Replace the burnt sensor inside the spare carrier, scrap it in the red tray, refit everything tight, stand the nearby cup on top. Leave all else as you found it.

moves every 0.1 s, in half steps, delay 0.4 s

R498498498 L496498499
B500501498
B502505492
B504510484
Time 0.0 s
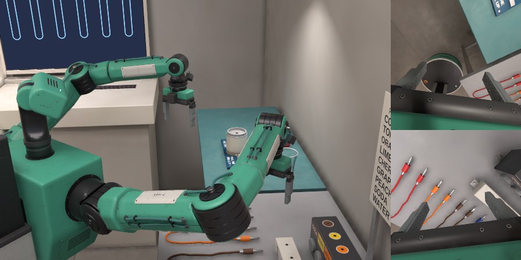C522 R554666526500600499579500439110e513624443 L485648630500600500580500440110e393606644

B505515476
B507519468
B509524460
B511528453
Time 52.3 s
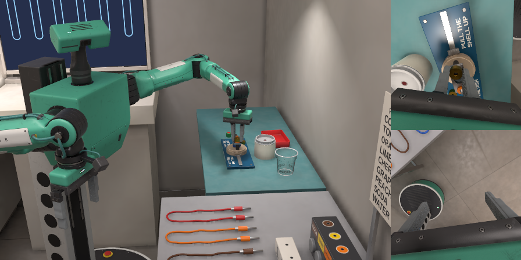C522 R432641468499600500462500408110e341599485 L542684666500600500404500527023e503624751

L498498502498384500500e501494496
L498498502498384500500
L498498502500384500500
L498498502500386500500
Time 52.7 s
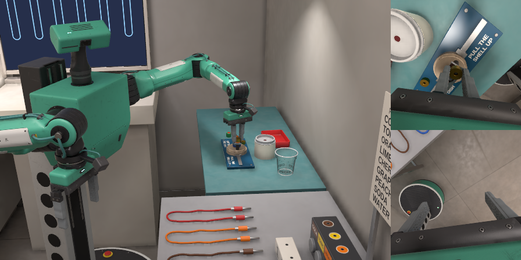C522 R432641469499600500462500408110e341599485 L542684666500600500415500447023e503623750

L498498502498386500500e500496500
L498498502498384500500
L498498502498384500500
L498498502500384500500e500494500
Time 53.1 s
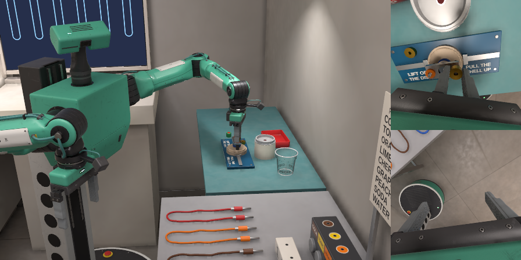C522 R432641469499600500462500408110e341599485 L542684666500600500483500401023e503623750

L498498502500384500500
L498498502500392500500
L498498502500432500500
L498498502500474500500
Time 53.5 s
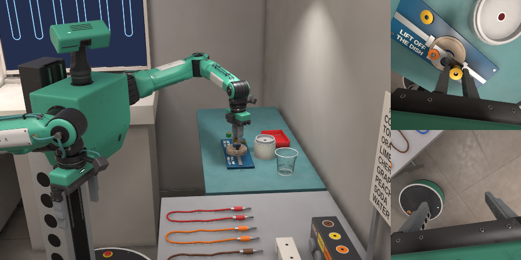C522 R432641468499600500462500408110e341599485 L542684666500600500562500421023e503623751

hold
hold
L498498502500546498510
L498498502500592500509e502498498
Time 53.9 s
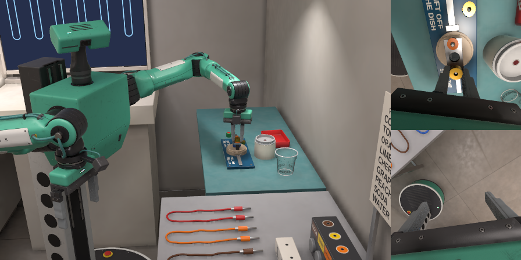C522 R432641469499600500462500408110e341599485 L542684666500600500598500480023e503622750

L498498502500614500500
L498498500500616500500
L498498500500616500500e503502495
L498500502500616500500
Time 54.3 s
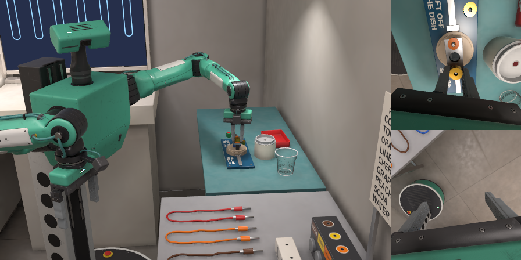C522 R432641469499600500462500408110e341599485 L542684667500600500596500471032e503623751

L498498502500616500500
L498500502500616500500e503500495
L500498500500614500500
L498498500500614500500
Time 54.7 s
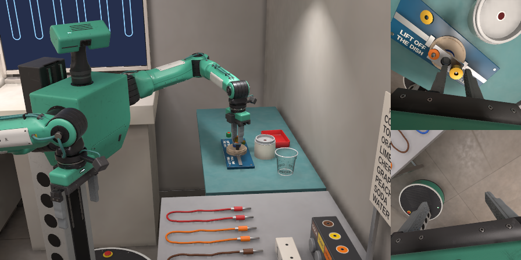C522 R432641469499600500462500408110e341599485 L542684667500600500543500410032e503623751

L498500502500616500500e503502495
L498498502500616498500
L498498502500616498500
L498498502502614500500e503500495
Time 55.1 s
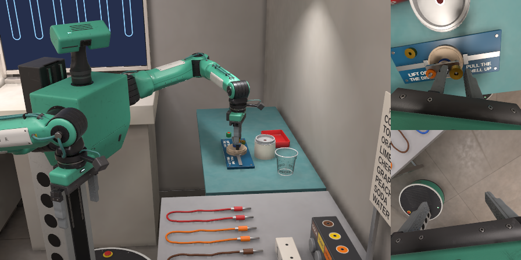C522 R432641469499600500462500408110e341599485 L542683667499600500462500408032e503623750

L498500502502614500500
L498498500500616500500
L498498500500616500500e502498498
L498498502500614500500
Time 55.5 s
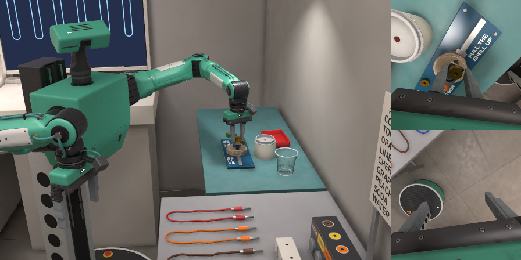C522 R432641469499600500462500408110e341599485 L542683667500600500406500467032e503624751

L498498502500614500500
L498500502500616500500
L500500500500616498500e502500498
L500498500500616498500
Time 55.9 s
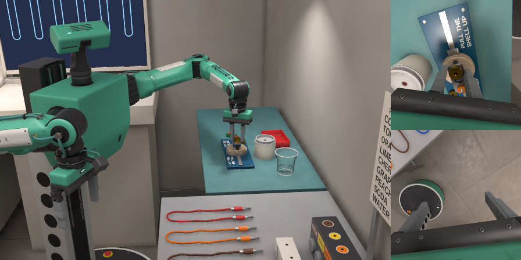C522 R432641469499600500462500408110e341599485 L542684667500600500412500547032e503624750

L498498500500616500500
L498498502500614500500e502502498
L498498502500614500500
L498498502500600500481
